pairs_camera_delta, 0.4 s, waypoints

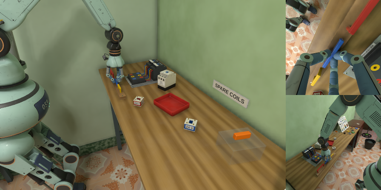R -149 -82 995, -2 87 49, 94 -15 31, 5, tips 0 -14 147, 5 6 145, -7 6 144. Base. Camera 462, -5 -86 -51

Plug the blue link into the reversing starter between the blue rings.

position x=+2 y=-30 z=-15 rotation rx=+0.1 ry=+0.7 rz=+0.3 grip=-1 thumb thumb_x=+0 thumb_y=+20 thumb_z=-12 index index_x=-17 index_y=-15 index_z=-14 middle middle_x=+15 middle_y=-12 middle_z=-11
